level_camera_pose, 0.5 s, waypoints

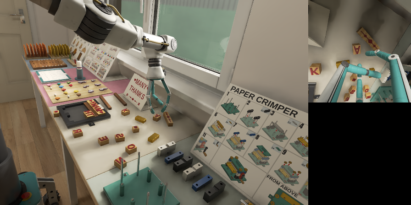R 52 438 812, 13 96 -26, 42 -29 -86, 58, tips 0 53 154, 23 13 199, -23 13 200. Base. Camera 495, 4 44 90, 100 -9 0
R513609453513596474542471414058t500500500i500500500m500500500 B500500500

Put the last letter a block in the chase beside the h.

R513610453498600497458496409059
